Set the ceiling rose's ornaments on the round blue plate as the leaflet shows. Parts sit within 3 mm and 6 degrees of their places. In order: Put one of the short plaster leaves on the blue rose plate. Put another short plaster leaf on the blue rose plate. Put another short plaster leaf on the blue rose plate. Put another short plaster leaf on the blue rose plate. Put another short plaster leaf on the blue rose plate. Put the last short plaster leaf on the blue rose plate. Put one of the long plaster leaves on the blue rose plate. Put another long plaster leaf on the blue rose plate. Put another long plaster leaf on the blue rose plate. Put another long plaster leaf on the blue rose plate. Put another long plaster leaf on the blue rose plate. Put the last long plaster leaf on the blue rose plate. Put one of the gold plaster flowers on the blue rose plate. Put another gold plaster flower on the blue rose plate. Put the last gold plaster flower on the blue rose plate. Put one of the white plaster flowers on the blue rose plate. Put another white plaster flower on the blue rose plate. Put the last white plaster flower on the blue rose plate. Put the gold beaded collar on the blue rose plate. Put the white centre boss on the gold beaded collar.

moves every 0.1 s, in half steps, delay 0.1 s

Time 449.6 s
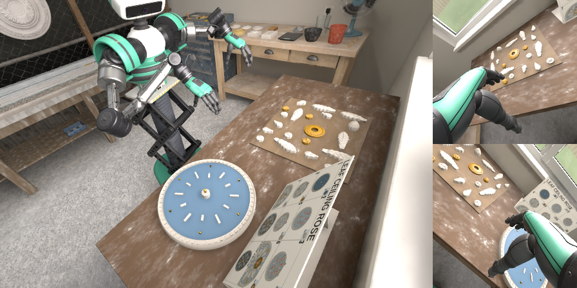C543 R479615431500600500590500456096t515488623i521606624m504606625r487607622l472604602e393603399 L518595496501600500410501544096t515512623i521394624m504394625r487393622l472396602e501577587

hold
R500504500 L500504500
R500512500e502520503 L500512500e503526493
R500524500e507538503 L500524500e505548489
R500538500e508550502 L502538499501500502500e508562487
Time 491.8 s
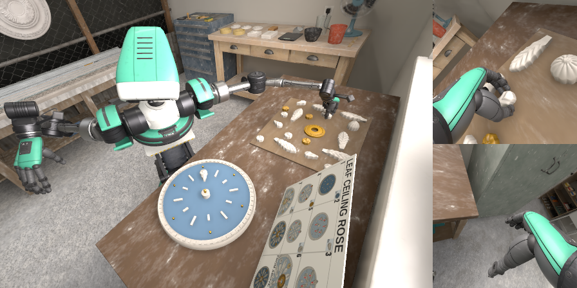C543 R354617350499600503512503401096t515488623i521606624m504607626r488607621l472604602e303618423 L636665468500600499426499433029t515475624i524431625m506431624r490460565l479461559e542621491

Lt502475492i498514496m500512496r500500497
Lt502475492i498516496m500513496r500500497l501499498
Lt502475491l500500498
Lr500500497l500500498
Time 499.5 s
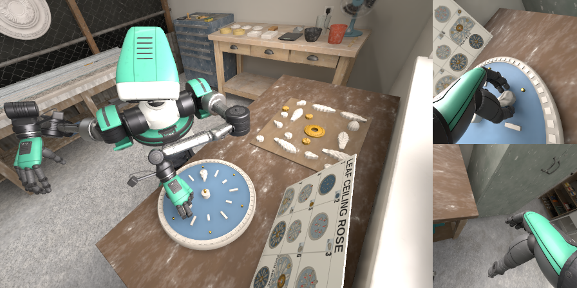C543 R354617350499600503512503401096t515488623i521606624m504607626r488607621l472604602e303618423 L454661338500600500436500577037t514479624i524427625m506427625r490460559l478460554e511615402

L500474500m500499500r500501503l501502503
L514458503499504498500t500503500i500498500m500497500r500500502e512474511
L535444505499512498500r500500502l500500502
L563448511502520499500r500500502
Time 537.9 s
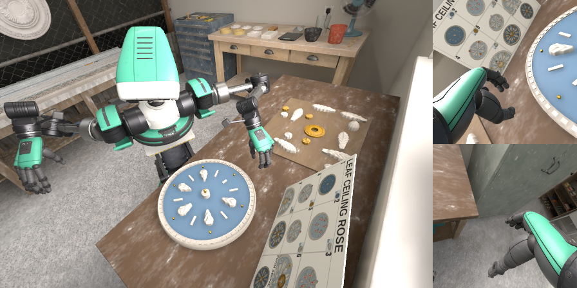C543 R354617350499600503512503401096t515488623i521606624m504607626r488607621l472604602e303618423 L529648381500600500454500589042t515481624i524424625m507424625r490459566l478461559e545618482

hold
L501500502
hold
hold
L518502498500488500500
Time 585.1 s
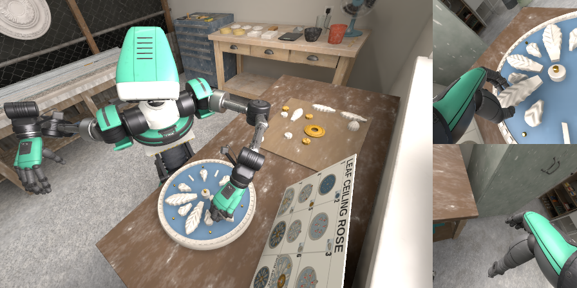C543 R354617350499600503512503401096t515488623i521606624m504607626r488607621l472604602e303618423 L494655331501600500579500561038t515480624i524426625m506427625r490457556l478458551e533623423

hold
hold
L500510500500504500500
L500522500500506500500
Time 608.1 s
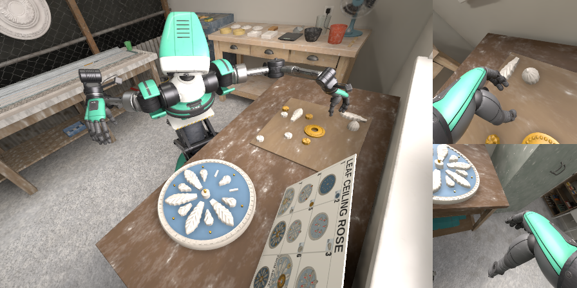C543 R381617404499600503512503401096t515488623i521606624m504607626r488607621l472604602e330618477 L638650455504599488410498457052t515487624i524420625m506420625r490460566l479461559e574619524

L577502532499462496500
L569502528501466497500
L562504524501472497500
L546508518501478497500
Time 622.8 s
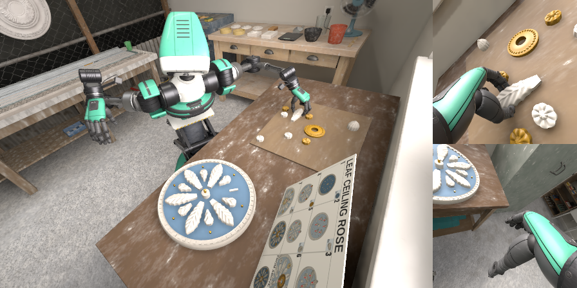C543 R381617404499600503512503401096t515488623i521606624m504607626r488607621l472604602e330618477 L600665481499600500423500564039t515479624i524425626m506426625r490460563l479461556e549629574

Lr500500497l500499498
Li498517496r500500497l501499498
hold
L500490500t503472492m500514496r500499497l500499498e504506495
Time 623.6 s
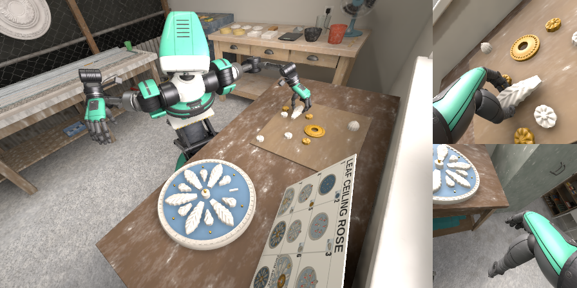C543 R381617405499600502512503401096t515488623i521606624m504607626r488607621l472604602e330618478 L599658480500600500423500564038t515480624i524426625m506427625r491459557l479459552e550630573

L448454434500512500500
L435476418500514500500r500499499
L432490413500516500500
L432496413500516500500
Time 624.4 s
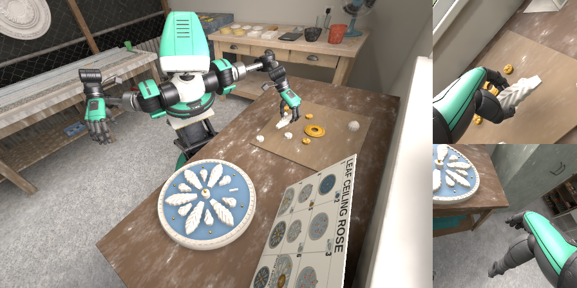C543 R381617405499600502512503401096t515488623i521606624m504607626r488607621l472604602e330618477 L571649444500600501439499579038t515480624i524426625m506427625r490458556l478458551e569619546

L430498414498516501500e527472414
L430498414498516501500e519470410
L430498414498516501500e511470406
L429502413500516500500
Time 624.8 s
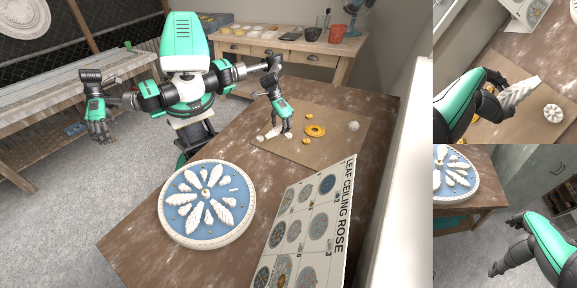C543 R381617405499600502512503401096t515488623i521606624m504607626r488607621l472604602e330618478 L558649427500600501448499585038t515480624i524426625m506427625r490458556l478458551e573614531

L429500413499516498500
L430500414497514499500
L430498414498514501500
L430498414498516501500e475484406
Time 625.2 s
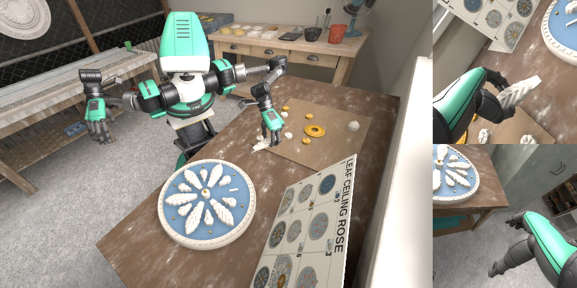C543 R381617404499600503512503401096t515488623i521606624m504607626r488607621l472604602e330618477 L543649408500600501457499590038t515480624i524426625m506427625r490458556l478458551e573609509

L430500414498516501500e469482410
L430498414497516499500
L430498414497516499500
L430498414498516501500
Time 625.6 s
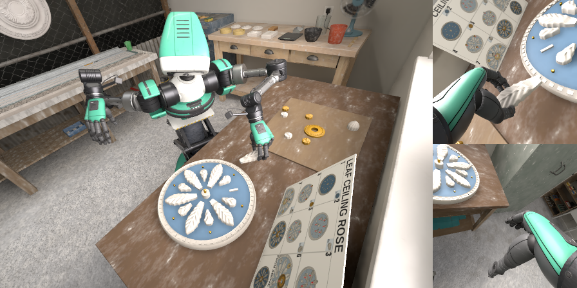C543 R381617404499600503512503401096t515488623i521606624m504607626r488607621l472604602e330618477 L526649387500600501470499595038t515480624i524426625m506427625r490458556l478458551e563606484

L431500416498514501500e444498420
L431500416497514499500e437496424
L433502415497516499500
L443510425498514501500
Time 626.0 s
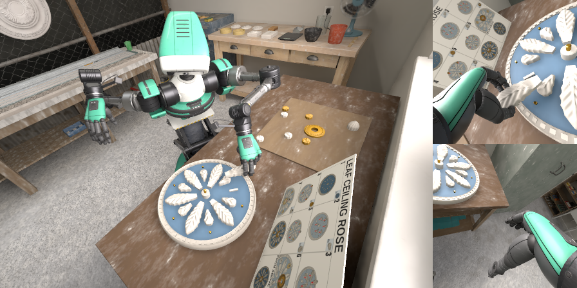C543 R381617405499600502512503401096t515488623i521606624m504607626r488607621l472604602e330617478 L511650369500600501481499598038t515480624i524426625m506427625r490458556l478458551e550606466

L455518441498510501500
L470522460497506499500
L483524478497504499500
L494518492
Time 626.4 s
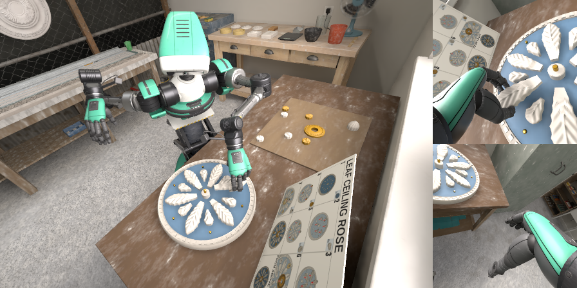C543 R381617404499600503512503401096t515488623i521606624m504607626r488607621l472604602e330618478 L504654360501600501486499599038t516480624i524426625m506427625r490458556l478458551e542609459

L501508497
L502500499
hold
hold
L503508501500502500500
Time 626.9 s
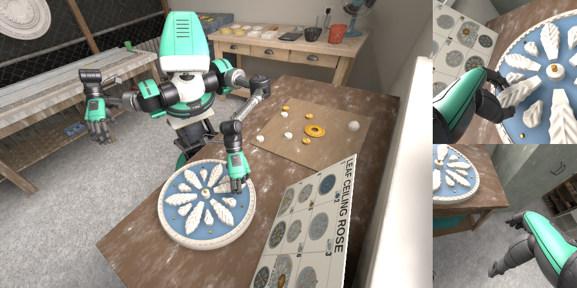C543 R381617404499600503512503401096t515488623i521606624m504607626r488607621l472604602e330618478 L504656359500600500487500599038t516480624i524426625m506427625r490458556l478458551e541611458

L504518499
L504522499
L502518499
L500512500
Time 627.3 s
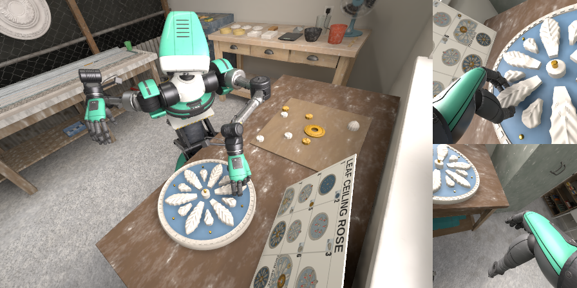C543 R381617404499600503512503401096t515488623i521606624m504607626r488607621l472604602e330618478 L504660359500600500488500599038t516480624i524426625m506427625r490458556l478458551e541613458

L498508501
hold
hold
hold
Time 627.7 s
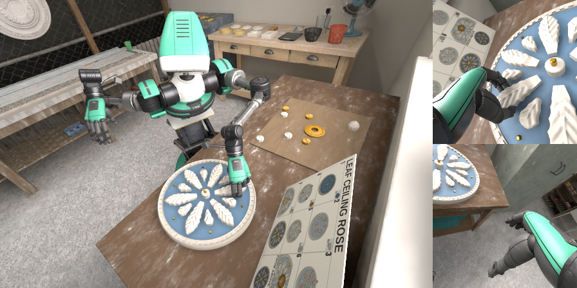C543 R381617404499600503512503401096t515488623i521606624m504607626r488607621l472604602e330618478 L504661359500600500488500599038t516480624i524426625m506427625r490458556l478458551e541614458

L501500502t501485497i499508498m500507498
Lt501500500i500501500m500501500
Lt500501500i500499500m500499500e502492503
Lt500501500i500498500m500498500
L499500503t500501500i500498500m500498500
Lt500502500i500498500m500497500
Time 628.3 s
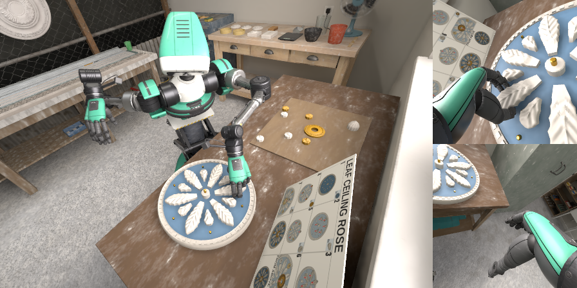C543 R381617404499600503512503401096t515488623i521606624m504607626r488607621l472604602e330618477 L504661359500600500488500599044t516482624i524423625m506424625r490458556l478458551e541613458

Li500498500
L500496500m500499500
L500482500t500501500i500501500r500500503l500502502
L502464503r500501504l500501503
L518450519500498500500t499500500i499501500r500503504l501502505
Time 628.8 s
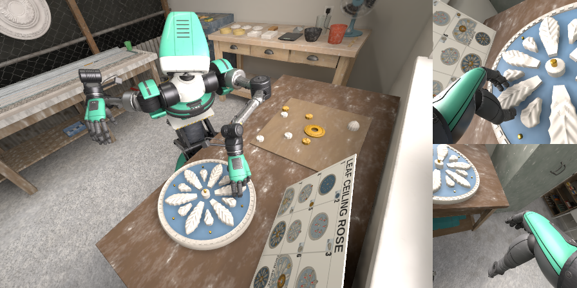C543 R381617404499600503512503401096t515488623i521606624m504607626r488607621l472604602e330618477 L504658359500600500488500599047t516484624i524422625m506422625r490458559l478459553e542611459

L537444538500496500500r500501505l500501503
L559460559500492500500r500500504l500500503
L572480572500490500500r500499503l500500502e568486565
L577494578501488502500r500500502e570488578
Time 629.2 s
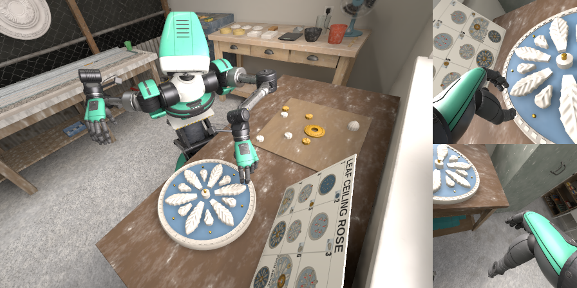C543 R381617404500600503512503401096t515488623i521606624m504607626r488607621l472604602e330618477 L514650369501600500483500599047t515484624i523422625m506422625r490459563l478460557e549608465

L578498580501488502500r500500502l500500501
L578500580502488499500l500500501
L578500580502488499500r500500501
L578500580503488501500
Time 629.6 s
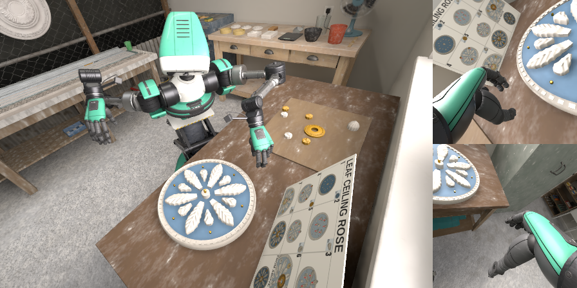C543 R381617404500600503512503401096t515488623i521606624m504607626r488607621l472604602e330618477 L530649386500600499475501597047t515484624i523422625m506422625r490459566l478460558e563607482

L579500582503488501500l501501501e537506591
L579500582501488502500e530504595
L578500580500488500500
L578502580502488499500
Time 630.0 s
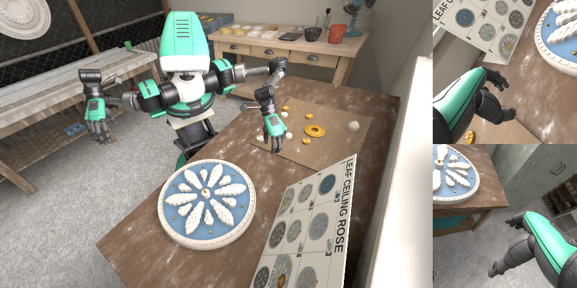C543 R381617404499600503512503401096t515488623i521606624m504607626r488607621l472604602e330618478 L546649403499600499466501594047t515484624i523422625m506422625r490460566l479461560e571609502

L578502580503488501500
L578500580503488501500
L577500578502490499500
L577500578500490500500
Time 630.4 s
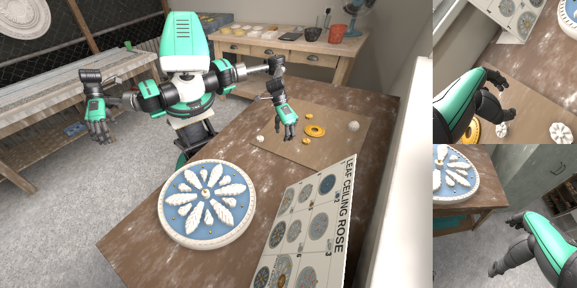C543 R381617404499600503512503401096t515488623i521606624m504607626r488607621l472604602e330618478 L565649422500600499457501590047t515484624i523422625m506422625r490460566l479461560e573614527

L578500580501488502500
L578498580501488502500
L577498578502488499500
L575500580502488499500
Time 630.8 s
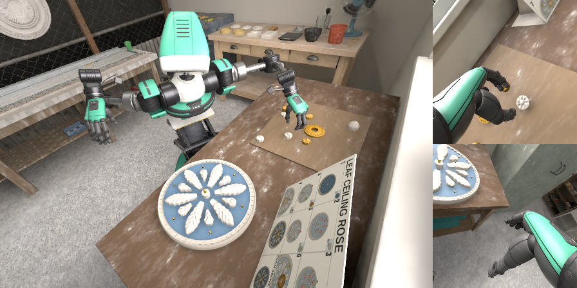C543 R381617404499600503512503401096t515488623i521606624m504607626r488607621l472604602e330618478 L582649440499600499450500586047t515484624i523422625m506422625r490460566l479461560e569618544

L577500578500488500500
L578500580500488500500e475518556
L577500578502488499500e476520547
L576504577502488499500e477518542
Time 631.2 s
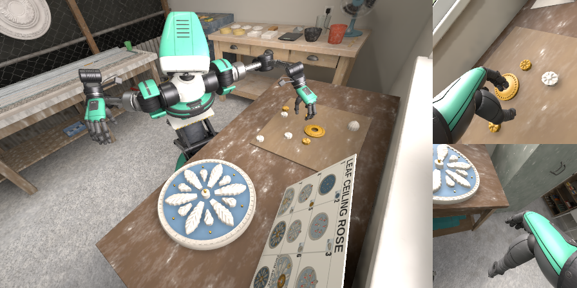C543 R381618405499600503512503401096t515488623i521606624m504607626r488607621l472604602e330618477 L598650457500600499442500581047t515484624i523422625m506422625r490460566l479461560e564622557

L571508573500490500500e479514536
L555520560500492500500e482512527
L538532542500494500500
L523534523502496499500
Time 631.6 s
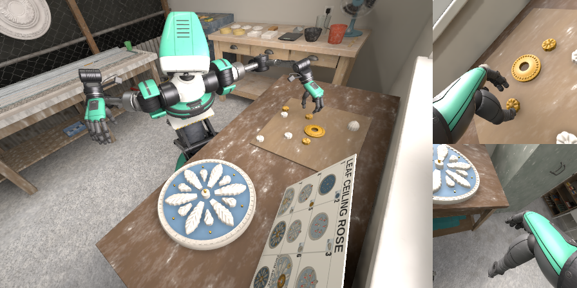C543 R381617405499600502512503401096t515488623i521606624m504607626r488607621l472604602e330618477 L609653469499600499438500578047t515484624i523422625m506422625r490460566l479461560e560624562

L511528509
L502516503
hold
hold
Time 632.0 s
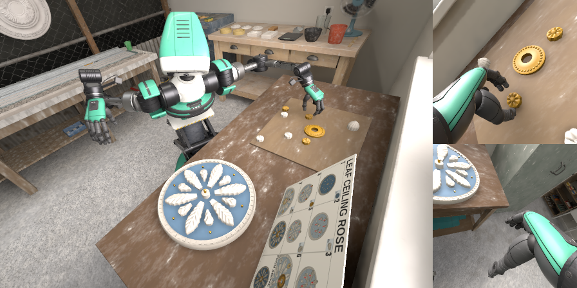C543 R381617404499600503512503401096t515488623i521606624m504607626r488607621l472604602e330618477 L612658471500600499437500577047t515484624i523422625m506422625r490460566l479461560e559625564

hold
L501510497500502500500
L501522497500504500500
L499526498
L500524500500502500500
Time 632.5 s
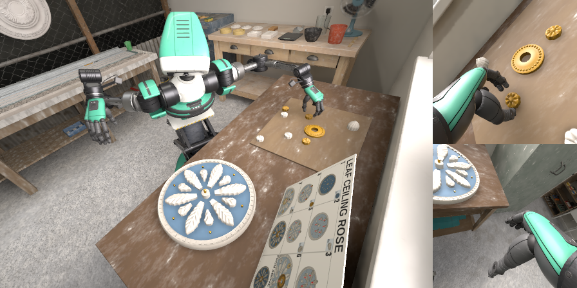C543 R381617404499600503512503401096t515488623i521606624m504607626r488607621l472604602e330618477 L612660471500600500438500578047t515484624i523422625m506422625r490460566l479461560e558625564

L500520500
L500514500
L500506500
hold
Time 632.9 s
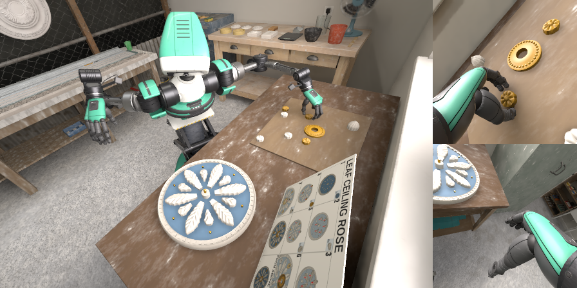C543 R381617404499600503512503401096t515488623i521606624m504607626r488607621l472604602e330618477 L612665470500600500438500579047t515484624i523422625m506422625r490460566l479461560e558625564

hold
Lt500494500i500505500m500505500
Lt500489500i500511500m500511500
Lt500488500i500512500m500512500
Lt500496500i500502500m500501500
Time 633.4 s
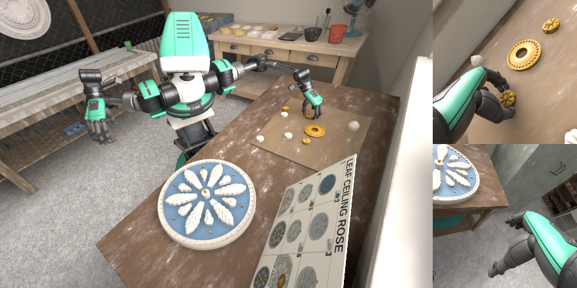C543 R381617404499600503512503401096t515488623i521606624m504607626r488607621l472604602e330618477 L612665470500600500438500579032t515477625i524430625m506430625r490460566l479461560e558625564

Lt501487497i499504499m500504498r500500498l500500498
Lt502476492i499509497m499509496r500500497
Lt503473491i499513496m499513495r500500497l501500497
Lt503473491i498516496m499516495r500500497
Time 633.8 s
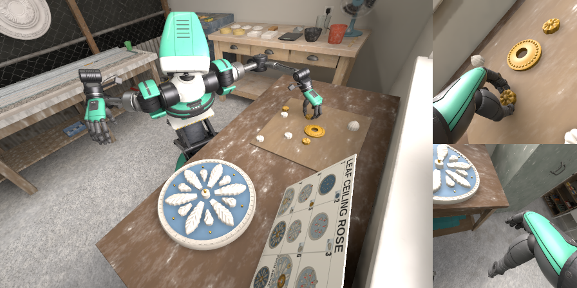C543 R381617404499600503512503401096t515488623i521606624m504607626r488607621l472604602e330618477 L612665470500600500438500579028t515474624i524431625m506430625r490460564l479461558e558625564

Lt502474491m500516494r500500497l501499497
Li498515496r500500497
Lm500514495r500500497l500500498
Lr500500497l500500498
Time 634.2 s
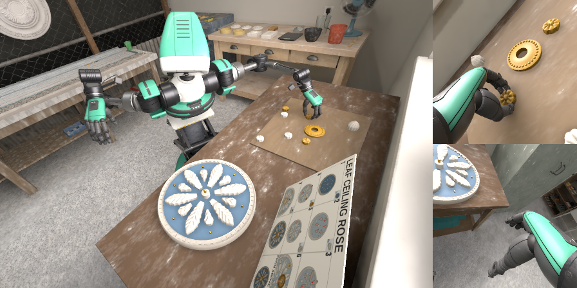C543 R381617404499600503512503401096t515488623i521606624m504607626r488607621l472604602e330618477 L612665470500600500438500579028t515474624i524431626m506431625r490460561l479460555e558625564

hold
L500490500
L500474500r499499498l500499499
L493452493
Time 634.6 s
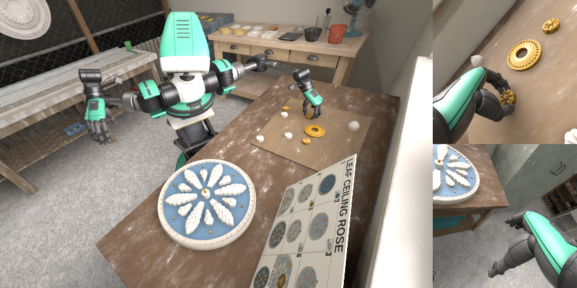C543 R381617404499600503512503401096t515488623i521606624m504607626r488607621l472604602e330618477 L612664471500600500438500579028t515474624i524432626m506431625r491460558l479460553e558625564

L478434481
L458434463r500498499l500499499
L437454446
L424476433
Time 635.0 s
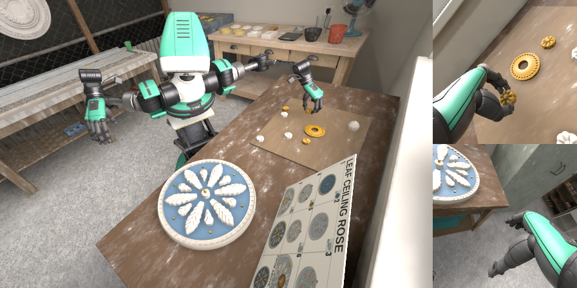C543 R381617405499600503512503401096t515488623i521606624m504607626r488607621l472604602e330618477 L607652466500600499438500579028t515474624i524432626m506431625r490459556l478459552e560623562

L418490428
L416496426
L415500427
L415500427
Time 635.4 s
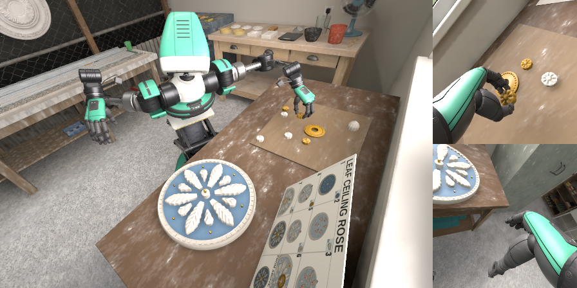C543 R381617404499600503512503401096t515488623i521606624m504607626r488607621l472604602e330618477 L590649451500600500438500579028t515474624i524432626m506431625r490457556l478458551e566621553

L415500427
L415498427e525476423
L415500427e521470416
L416498429498500501500e514470413
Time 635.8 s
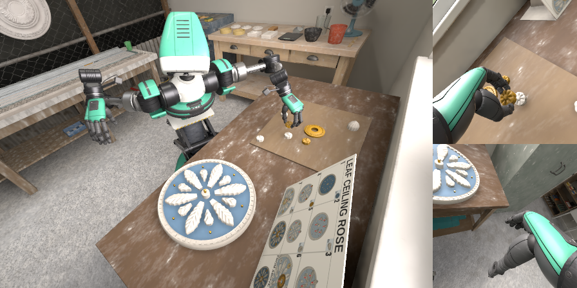C543 R381617404499600502512502401096t515488623i521606624m504607626r488607621l472604602e330617478 L570649433500600500438500579028t515474624i524432626m506431625r490457556l478458551e572615533

L416502429
L416498426
L415498427
L415498427e485474399
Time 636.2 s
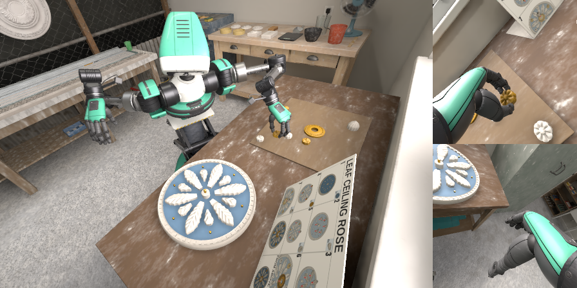C543 R381617404499600503512503401096t515488623i521606624m504607626r488607621l472604602e330618477 L552649418499600500438500579028t515474624i524432626m506431625r490457556l478458551e573610512

L415498427
L416498429
L416500429
L416500429e451484405
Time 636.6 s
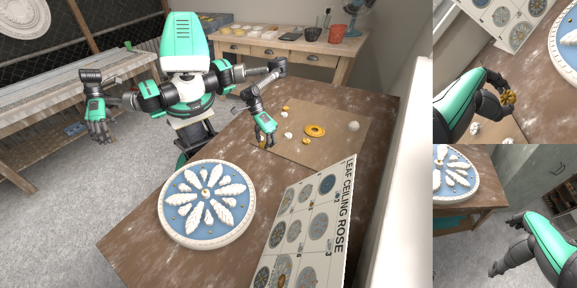C543 R381617404499600502512503401096t515488623i521606624m504607626r488607621l472604602e330618477 L536649404499600500438500579028t515474624i524432626m506431625r490457556l478458551e569607495

L414498430
L414498430
L417504430
L430510439e439500435
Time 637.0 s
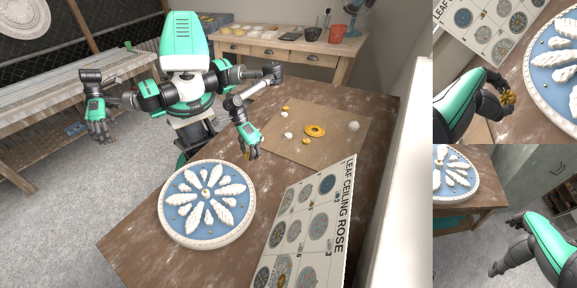C543 R381617405499600502512503401096t515488623i521606624m504607626r488607621l472604602e330617478 L518649388500600500438500579028t515474624i524432626m506431625r490457556l478458551e557605474

L446518452e452502453
L464524469
L480524485t501473491
L491518494
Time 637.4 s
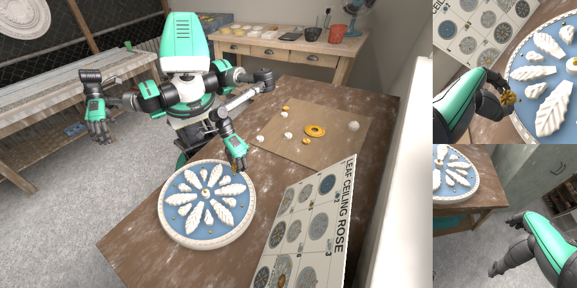C543 R381618404499600503512503401096t515488623i521606624m504607626r488607621l472604602e330618477 L505652377500600500438500579028t515474624i524432626m506431625r490457556l478458551e545606463

hold
L500502500
hold
hold
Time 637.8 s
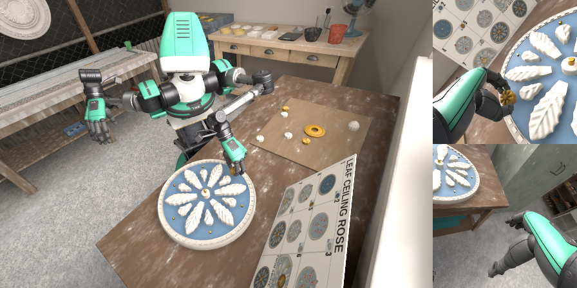C543 R381617404499600503512503401096t515488623i521606624m504607626r488607621l472604602e330618477 L504655376500600500438500579028t514474624i524432625m506431625r490457556l478458551e545607462

L499508503
L498516504
L498518504
L499516503
